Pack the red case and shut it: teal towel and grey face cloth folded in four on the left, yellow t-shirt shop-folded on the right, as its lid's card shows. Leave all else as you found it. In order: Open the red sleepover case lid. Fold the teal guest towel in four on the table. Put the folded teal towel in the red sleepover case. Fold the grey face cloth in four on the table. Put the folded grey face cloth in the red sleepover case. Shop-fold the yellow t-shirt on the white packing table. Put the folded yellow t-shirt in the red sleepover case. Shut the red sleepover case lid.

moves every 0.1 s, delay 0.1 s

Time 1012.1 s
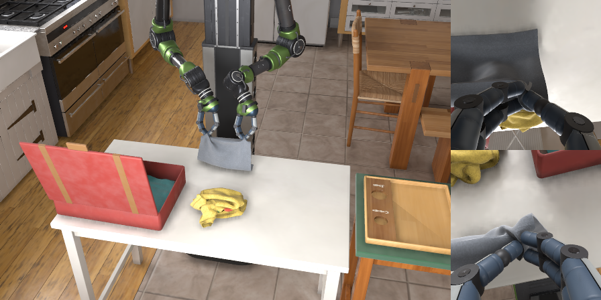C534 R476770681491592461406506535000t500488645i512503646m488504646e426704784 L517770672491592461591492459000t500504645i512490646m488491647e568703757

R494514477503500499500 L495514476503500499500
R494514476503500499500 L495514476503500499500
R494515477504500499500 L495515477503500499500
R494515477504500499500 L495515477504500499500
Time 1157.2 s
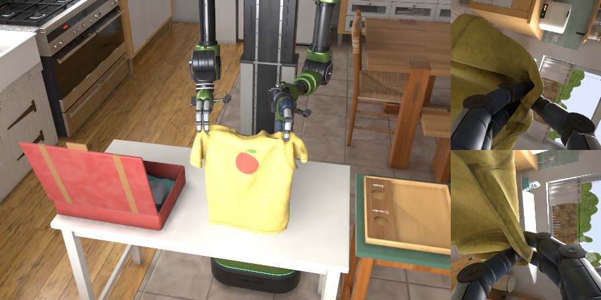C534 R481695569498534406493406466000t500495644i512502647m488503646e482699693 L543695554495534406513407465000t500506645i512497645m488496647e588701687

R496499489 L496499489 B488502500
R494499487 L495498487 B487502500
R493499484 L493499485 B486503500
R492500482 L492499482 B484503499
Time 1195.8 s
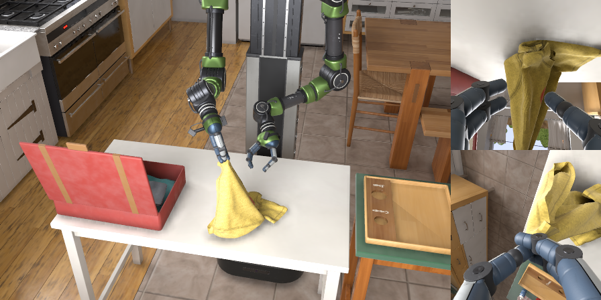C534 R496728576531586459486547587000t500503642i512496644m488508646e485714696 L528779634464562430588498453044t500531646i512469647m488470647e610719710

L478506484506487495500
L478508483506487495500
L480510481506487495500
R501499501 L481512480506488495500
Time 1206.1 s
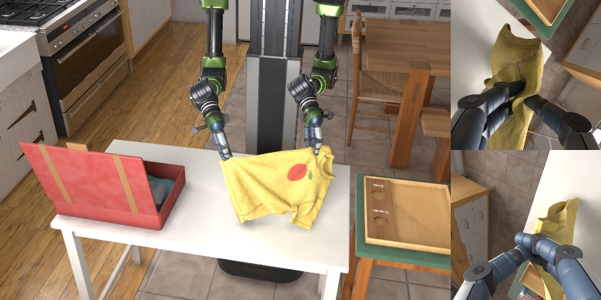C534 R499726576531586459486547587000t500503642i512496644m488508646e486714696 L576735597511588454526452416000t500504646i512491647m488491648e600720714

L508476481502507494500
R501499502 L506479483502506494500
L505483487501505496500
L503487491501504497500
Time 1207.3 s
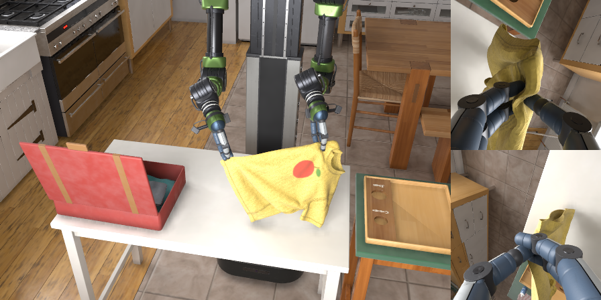C534 R499725576531586459486547587000t500503642i512496644m488508646e486714697 L579725589513588455514453413000t500504646i512491647m488491648e596720704

hold
L499499502
hold
hold
hold
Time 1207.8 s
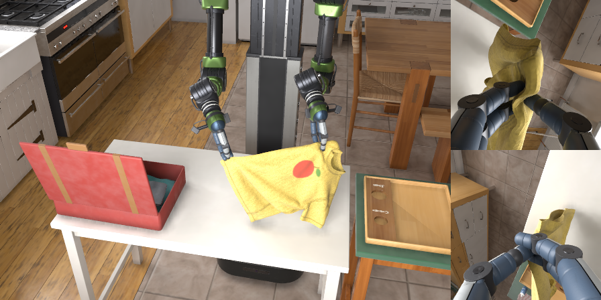C534 R499725576531586459486547587000t500503642i512496644m488508646e486714697 L579725589513588455514453413000t500504646i512491647m488491648e596720704

L500500501
hold
hold
hold
L500499501
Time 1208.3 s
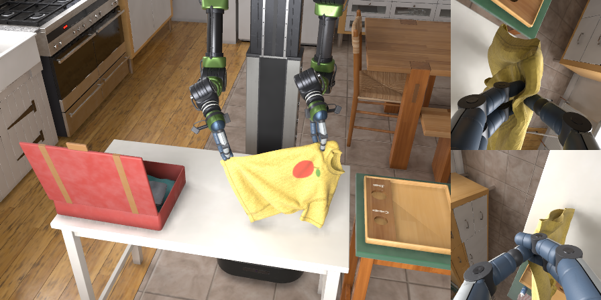C534 R499725576531586459486547587000t500503642i512496644m488508646e486714697 L579726589513588455514453413000t500504646i512491647m488491648e596720704

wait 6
R500499501
R500498498 L501498498
R500496495 L501497495
R501494490499500499500 L501495490499500499500
R501493485 L502493485
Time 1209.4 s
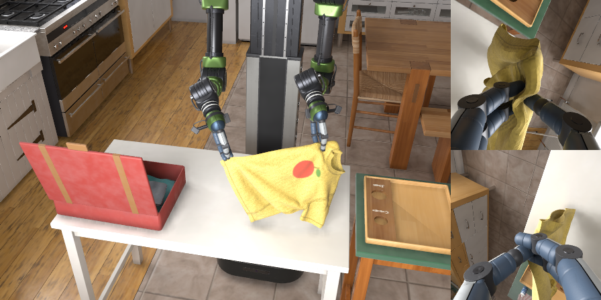C534 R499725575531586459486547587000t500503642i512496644m488508646e486714696 L579725588513588455514453413000t500504646i512491647m488491648e595720703

R502493480499500498500 L502492479
R502493475498499498500 L503492475498500499500
R503494472498499498500 L504494472
R503498471497499498500 L504498472497500499500
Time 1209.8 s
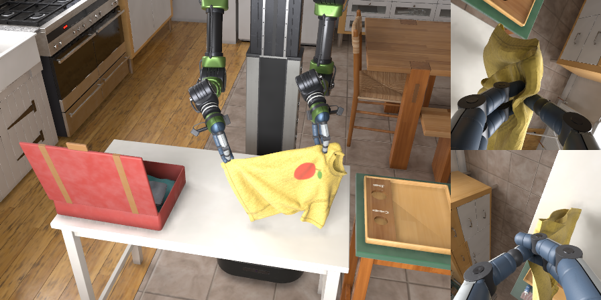C534 R500723569533585458487548587000t500503642i512496644m488508646e486711691 L579723581514587454513452413000t500504646i512491647m488491648e594720698

R502508478497499498500 L503508478496500499500
R502518487496500499500 L502518487496500499500
R500524500496500499500 L500524500496500499500
R498525511495501500500 L499525512496500500500
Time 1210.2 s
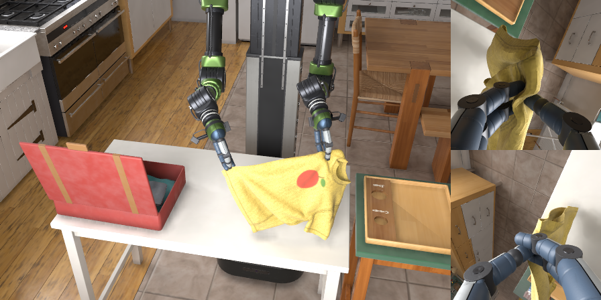C534 R500726562535583456487551585000t500503642i512496644m488508646e485709686 L580726574515586451513449415000t500504646i512491647m488491648e593719693

R497523521 L497523520496500500500
R496520526496501501500 L496521526496500500500
R496518528496501501500 L496518528496500499500
R496517529496501501500 L495517529
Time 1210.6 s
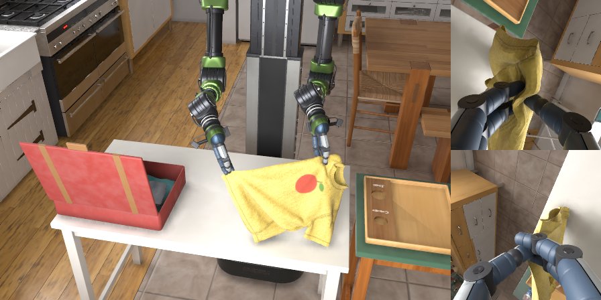C534 R499734568534581452487555583000t500503642i512496644m488508646e486713695 L579734580516583447513445417000t500504646i512491647m488491648e596720703

R496518529496501501500 L496518529497500499500
R496519528496501501500 L495519528496501500500
R496520527496501501500 L496520527496500500500
R496521527496501501500 L496521527496500499500
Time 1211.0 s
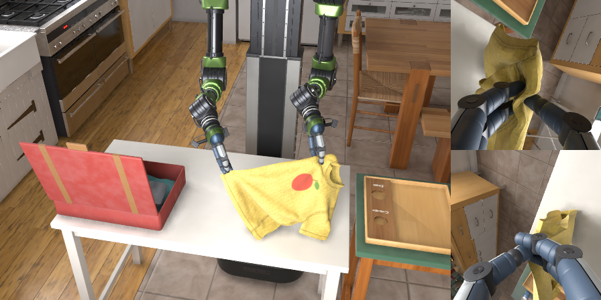C534 R498739575533579448488558581000t500503642i512496644m488507646e486716703 L578739588516582445512443419000t500504646i512491647m488491648e598720711

R496521527496501500500 L496522526496500499500
R496522526496501500500 L496522526496500499500
R496523526496501500500t500519486 L496522526495501499500
R497523525495501500500 L496523526495501499500
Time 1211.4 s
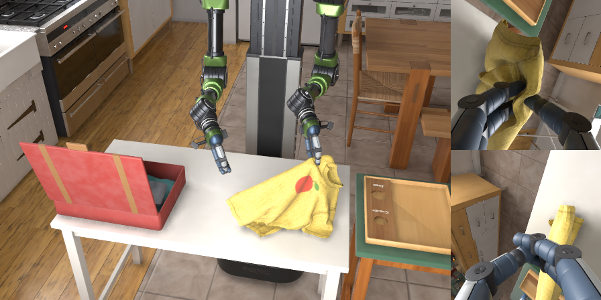C534 R497745583532577445488561578000t500506641i512495643m488504644e487718712 L577745595517579441512439421000t500504646i512491647m488491648e603719719

R497523525495501500500 L497523525495500499500
R496523525495501500500t500495502i500504502m500501501 L497523525495500500500
R496523526495501500500 L497523525495500500500
R496523525495501501500t500500499i500501500m500498499 L497523525495500500500
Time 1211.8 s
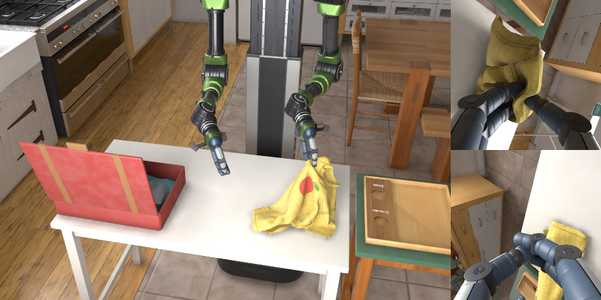C534 R496752590531574441489565575000t500503642i512495643m488505645e488720721 L576752603517576437511435425000t500504646i512491647m488491648e608717725

R496523525495501501500t500504498i500499499m500494497 L496523525495500499500
R497523525495501501500t500504497i500500499m500495497 L496523525495500499500
R496523526495501500500t500501499i500502501m500497499 L496523525495500499500
R497523525495501500500t500497501i500505502m500501500 L496522525495500499500
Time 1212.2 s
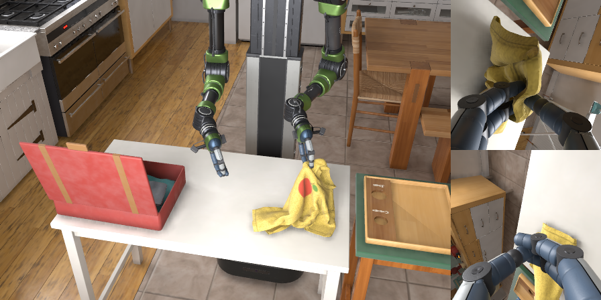C534 R495760598530571436489569571000t500503641i512496643m488505645e489720731 L575760611518572433511431429000t500504646i512491647m488491648e614716728

R496523525495501500500t500494502i500507503m500504501 L497523525495500499500
R496523525495502501500t500494502 L497523525495500499500
R496523525494502501500t500494502i500508504 L497523525495501499500
R497523525494502501500t500494502 L497523525495501499500
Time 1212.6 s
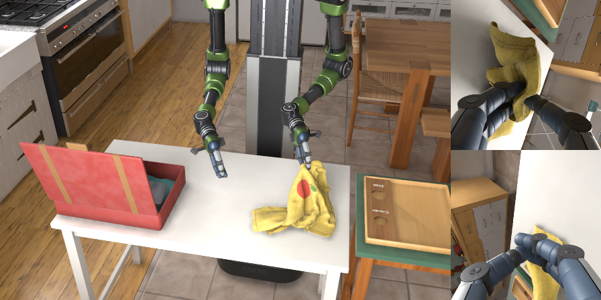C534 R494766605529568433490572568000t500502641i512496643m488507645e490720736 L574766617519569430510427432000t500504646i512491647m488491648e617715728

R497521522t500494502m500503501 L497520522496500499500
R497518520496501500500t500493502i500508504 L497518519496500500500
R498514515497501500500i500509504 L497514515
R498511512497501500500 L498511511498500500500
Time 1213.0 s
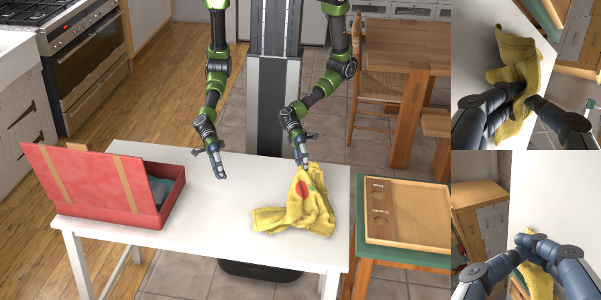C534 R493773611528565429490575565000t500501641i512496643m488507646e491720741 L573773623519565426510424435000t500504646i512491647m488491648e621714726

Rt500493502i500510504 L499506507
hold
Rt500493502i500511504
Ri500511505
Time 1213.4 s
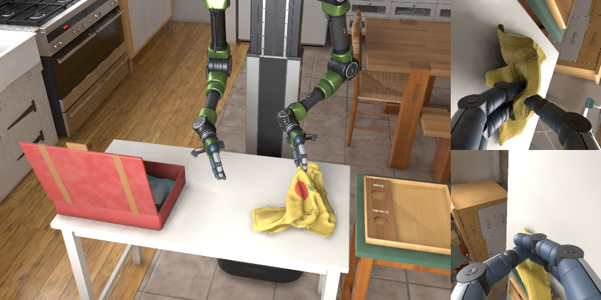C534 R492775613527563427491577563000t500499640i512495642m488509646e491719743 L572775626519564426510423436000t500504646i512491647m488491648e622714725

Rm500499500 L500500501
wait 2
Ri500512505
R500499501499499501500t500490503i500516506m500502500 L500498500
R500499501499499502500t500474506i500531508m500515502 L499496498
R500498502497498503500t500459505i500544507m500528501 L499493495501500501500
R501498502496496504500t500458503i500547505m500531500 L498489491502501501500
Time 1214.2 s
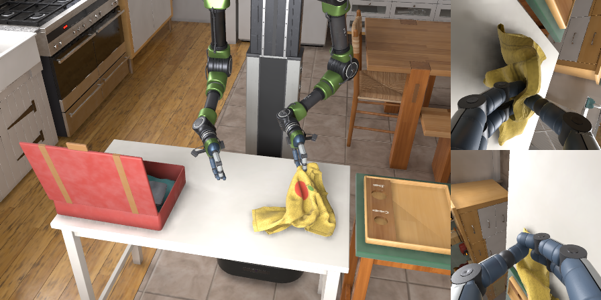C534 R492775613527563427489577563010t500486644i512510647m488516647e491719743 L572775625519564426510424436000t500504646i512491647m488491648e622714725

R501497503495495506500t500474499i500529499 L497485487504501502500
R501496503493493508500t500489499i500514498 L496481484504501502500
R501496503492492510500t500497500i500505498 L495478482505501503500
R501496503491492510500i500500499 L495476481505502503500
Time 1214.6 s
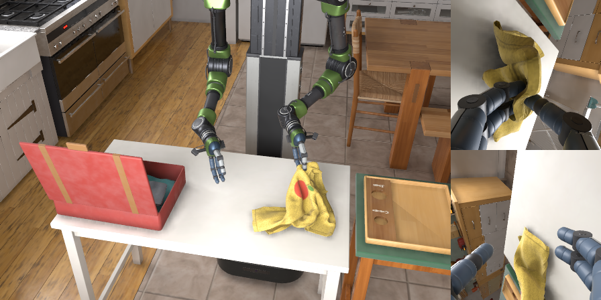C534 R493774614527560425480580556074t500453645i512546648m488543647e492719743 L571770621517568429511427433000t500504646i512491647m488491648e620715726

R501496503491491511500t500501500 L495475480506502503500
R501496504490491510500 L495475481505502503500
R501495504490491511500t500502501i500499500 L495474481505502503500
R502495504490491510500 L494474482505502503500
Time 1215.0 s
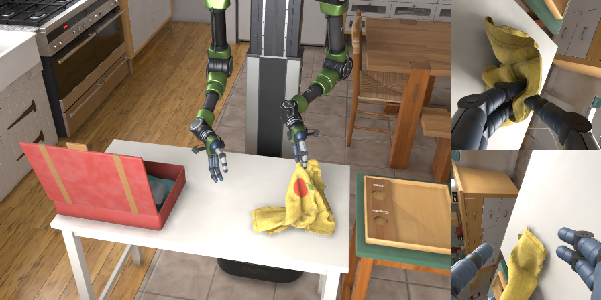C534 R493772615528555421466582546073t500454645i512545647m488543647e492719742 L569763615513573433512432428000t500504646i512491647m488491648e616715727

R502496504490490511500 L494473482505502502500
R502496504489490510500i500499499 L494472482505501502500
R502497504489490511500t500501500i500498499 L495472483505501502500
R503497504489490511500 L495471484505501503500
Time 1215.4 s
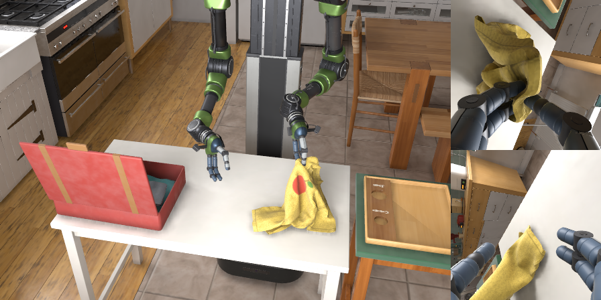C534 R494771616530550418452582533071t500455646i512544647m488543647e492720741 L568755609511577437512436424000t500504646i512491647m488491648e612717726

R503497505489490511500 L495472485505502503500
R503497505489489511500 L495471487505501503500
R503497505489489511500 L494471488505501502500
R503499504489489511500 L495471489504501502500
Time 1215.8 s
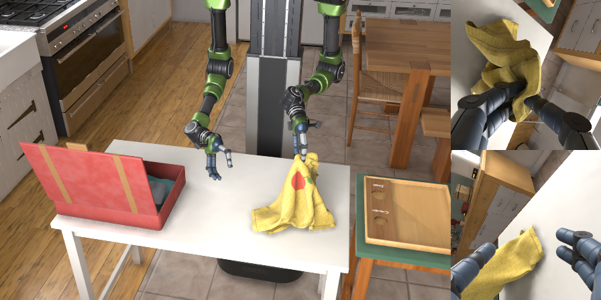C534 R494770617533545417442579519070t500456645i512543647m488543647e492720739 L566747605508580441513440421000t500504646i512491647m488491648e609717724

R503499504488489510500 L494471490504501502500
R504499504488489510500 L494471491504501502500
R505499504488489511500 L493471492504501502500
R506499504489489511500 L493472493504501502500
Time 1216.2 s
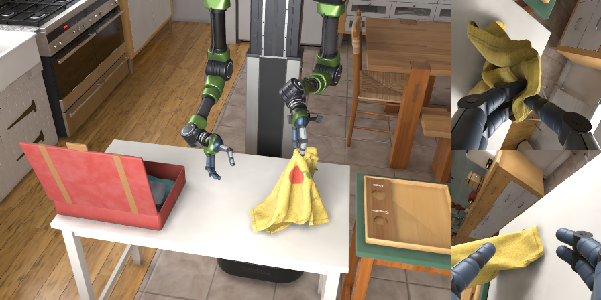C534 R495770617537538415432573503070t500456645i512543647m488543647e491720736 L564739602505583444514444418000t500504646i512491647m488491648e605719719

R507499504489490512500 L492472494
R508499504489490512500 L492473495503501501500
R509499504488490512500 L492473495503501501500
R509499504488490512500 L491474496503501501500
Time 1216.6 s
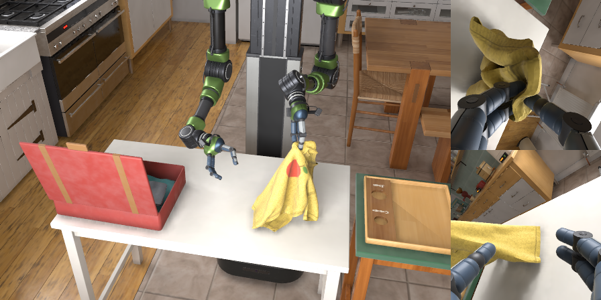C534 R498770618542533415424564487070t500456645i512543647m488543647e490720733 L562731599504585447514447416000t500504646i512491647m488491648e602720714

R509499503489490512500 L491473496503501502500
R510499503489490512500 L491473497503501502500
R510499503489489512500 L491472497
R511499504489489512500 L491472497503501501500
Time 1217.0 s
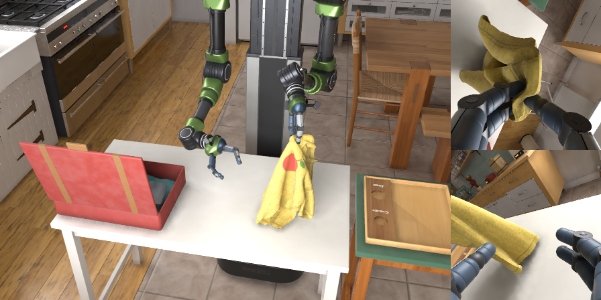C534 R500770619547528416419551472070t500456645i512543647m488543647e489720731 L559723598502587450514450414000t500504646i512491647m488491648e598720708

R511499504489489512500 L491471498503501501500
R511500504489490512500 L491470498503501501500
R512500504489490512500 L492469499
R512500504489490512500 L492469499502500501500
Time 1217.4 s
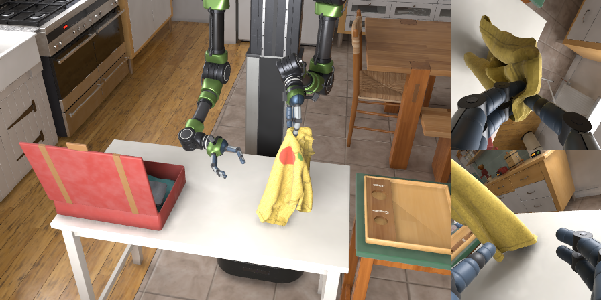C534 R504770620553525419417536458070t500456645i512543647m488543647e488720729 L556715597500588452514453413000t500504646i512491647m488491648e594720701

R513500504489489511500 L493469499502500501500
R514500504489489511500 L493468499502500501500
R515501504490490511500 L493469499503501501500
R516502504490490511500 L493469500
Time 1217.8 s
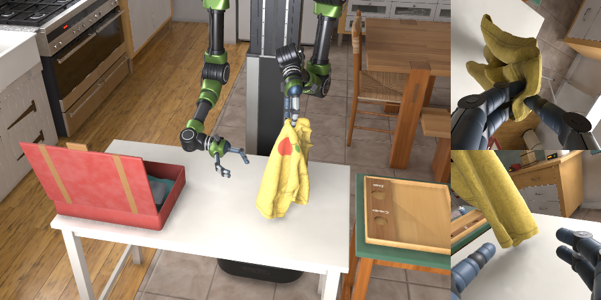C534 R508770621559522422419519444070t500456645i512543647m488543647e487720726 L554704596499589455514455412000t500504646i512491647m488491648e587719692

R515502504490491511500 L493470500502501501500
R514502504491492510500 L494473501
R512501503492493508500 L496477501501500501500
R509500503494495506500 L497482501
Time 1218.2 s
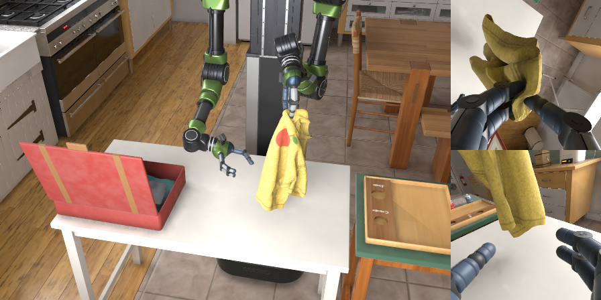C534 R512771622563521425423506437070t500456645i512543647m488543647e487720726 L552697596498590456513457411000t500504646i512491647m488491648e584717686

R506500502496496504500 L498487501
hold
hold
hold
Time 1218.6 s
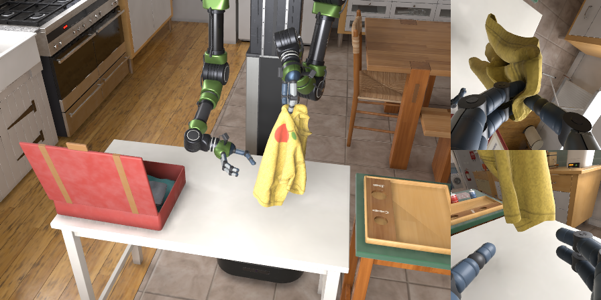C534 R514771623565521427425500433070t500456645i512543647m488543647e487720725 L551693596498590457514457411000t500504646i512491647m488491648e581716682

hold
R501499501
hold
hold
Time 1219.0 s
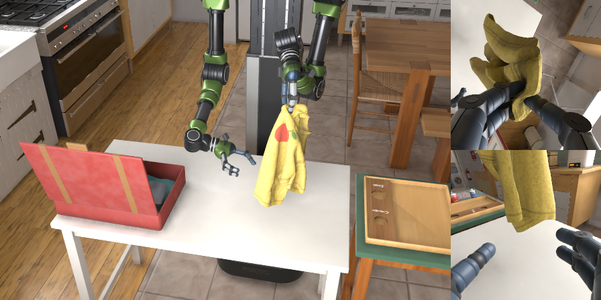C534 R514771623565521427426500433070t500456645i512543647m488543647e487720725 L551693596498590457514457411000t500504646i512491647m488491648e581716682

hold
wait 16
R505500497500499500500t500508500i500492500m500492500
R510500493500498501500t500512500i500488500m500488500
R517501487501497501500t500512500i500488500m500488500
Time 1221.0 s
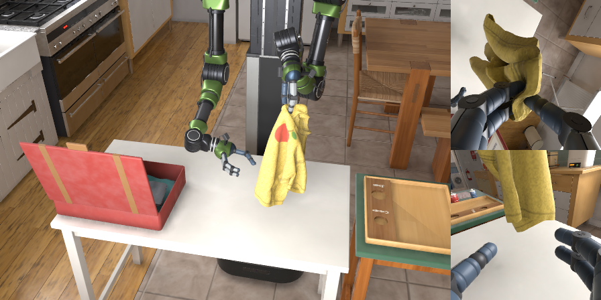C534 R515771622566521427426500433063t500460646i512539647m488539647e487720725 L551693596498590457514457411000t500504646i512491647m488491648e581716682

R521502484501496501500t500501500i500499500m500499500
R524502482502495501500t500509498i500493499m500493499
R524501481501495501500t500504500i500496500m500496500
R523501483501496501500t500505500i500495500m500495500
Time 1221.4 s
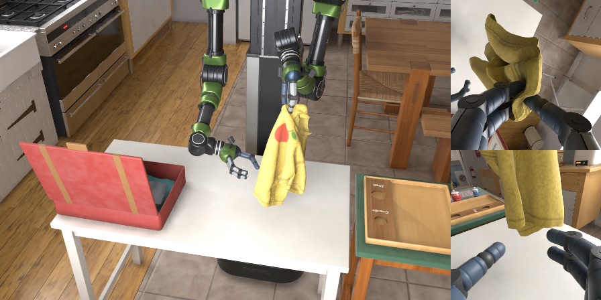C534 R522772616569523431429500429041t500471645i512529646m488530647e486719718 L551693596498590457514457411000t500504646i512491647m488491648e581716682

R520501486501496501500t500508499i500493499m500493499
R513500491t500519494i500485496m500484496
Rt500499500i500500501m500500501
R503499499m500505501
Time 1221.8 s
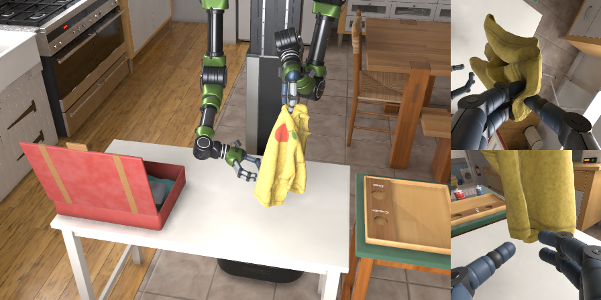C534 R527772613571524433431500427020t500483642i512520644m488519645e486719714 L551693596498590457514457411000t500504646i512491647m488491648e581716682

Rt500489503i500507502
hold
hold
Ri500501500
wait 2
R501500504500502500500
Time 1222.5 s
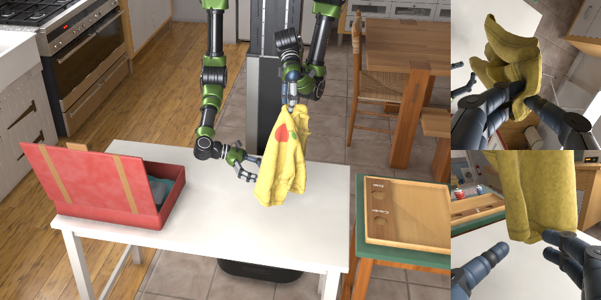C534 R527772613571524434432500427038t500472645i512527647m488527647e486718713 L551693596498590457514457411000t500504646i512491647m488491648e581716682

R501499507500505500500
R502499513500509500500
R503497517499513500500
R504497521499516500500
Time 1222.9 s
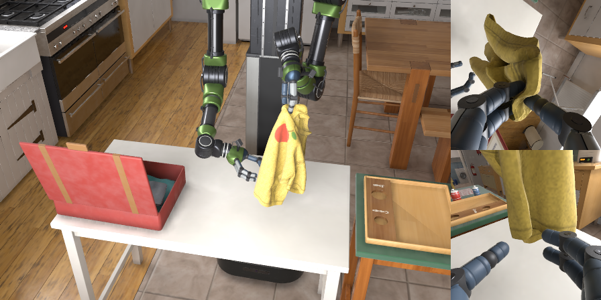C534 R527772614567524430428500431038t500472645i512527647m488527647e487719716 L551693596498590457514457411000t500504646i512491647m488491648e581716682

R505497523499518500500
R505496523499520500500
R505496522499520499500
R506496520499520499500
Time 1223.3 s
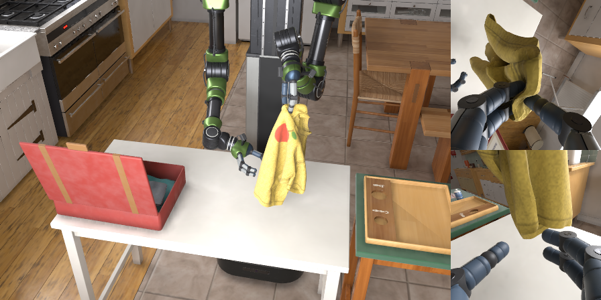C534 R529771621551524417415499448038t500472645i512527647m488527646e489720736 L551693596498590457514457411000t500504646i512491647m488491648e581716682

R506496519499520499500
R508496517499520499500
R510496516499521499500
R513495514498521499500
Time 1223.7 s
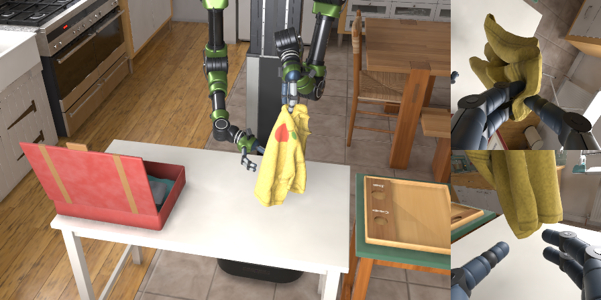C534 R530770625535523409407500464038t500472645i512527647m488527646e488719746 L551693596498590457514457411000t500504646i512491647m488491648e581716682

R516496512499520500500
R517496510499519500500
R516497508500517500500
R514498506500515500500
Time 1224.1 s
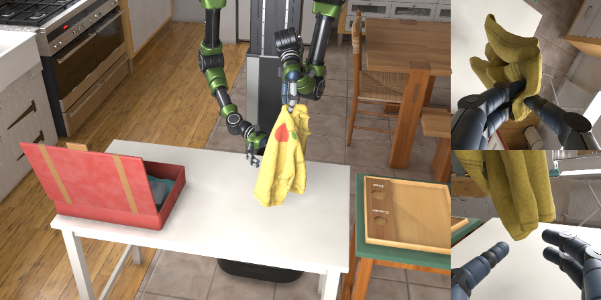C534 R535768628513521403401500487038t500472645i512527647m488527646e480717751 L551693596498590457514457411000t500504646i512491647m488491648e581716682

R511500505500511500500
R508501504
hold
hold
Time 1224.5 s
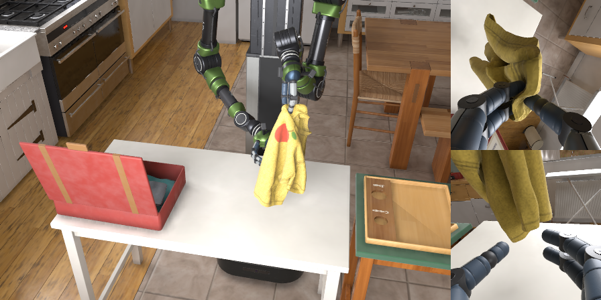C534 R537768629504521402400500496038t500472645i512527647m488527646e477718749 L551693596498590457514457411000t500504646i512491647m488491648e581716682

hold
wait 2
R499499501t500496500i500505500m500504500 L501499501499499501500
R498499501500499500500t500489500i500511500m500511500 L501499500499498503500
R497499501500498500500 L500499499497496505500
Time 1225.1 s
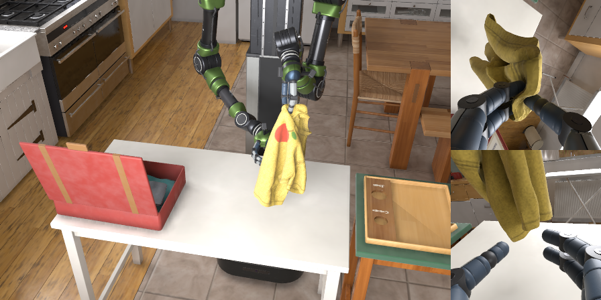C534 R537768630503521402400500497040t500471645i512528647m488528647e477718749 L551693596498590456514457411000t500504646i512491647m488491648e581716682

R496499502500496500500 L500499498496494506500
R494498502499495500500 L500499497494492508500
R491498502500493500500 L500499496493491510500
R490498501500493500500 L500499496493490512500
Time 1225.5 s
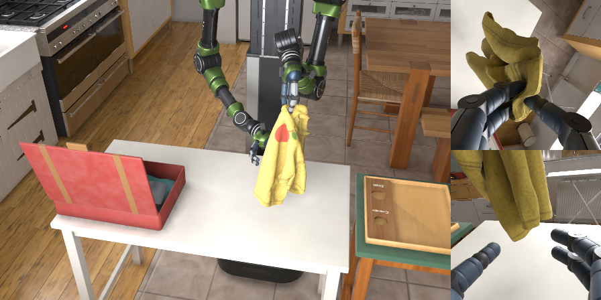C534 R536768630506521402400501494059t500461645i512537647m488537646e478717750 L551693595495588453521455413000t500504646i512491647m488491648e581716683

R490499501500492500500 L499498495493489512500
R490498500500492500500 L500498495493489512500
R490498500499492500500 L499499494493489512500
R490497499499492500500 L500499494492489513500
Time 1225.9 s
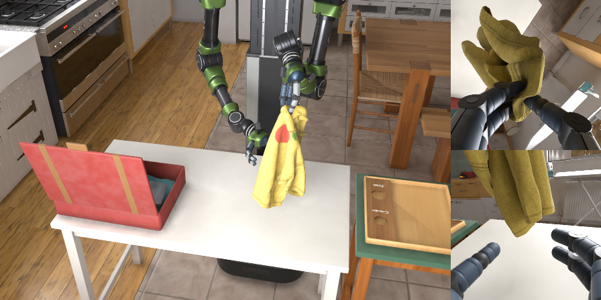C534 R533768630514521403401501486060t500461645i512537647m488538646e480717753 L550692593490584446536453420000t500504645i512492647m488491648e583717686

R490497499499492500500 L499499494493489513500
R490496499500492500500 L500499494493488513500
R489496499500492500500 L499499494493489513500
R489496498500492500500 L500500494493489513500
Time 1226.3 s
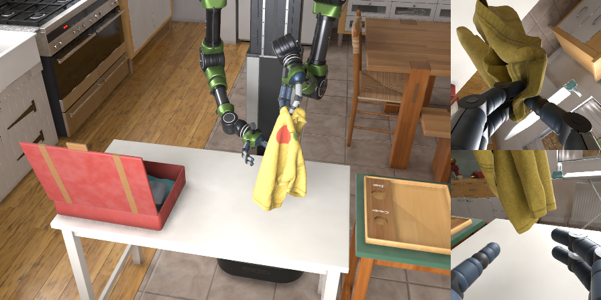C534 R530767629523520405403501476060t500461645i512538647m488538646e484717754 L550692591486577438553453429000t500504645i512492647m488491648e584718688

R489496498500492500500 L499500494493489513500
R489495497499492500500 L499500494493489513500
R489495497499492500500 L499500494493489514500
R489494496499492500500 L499500494493489514500
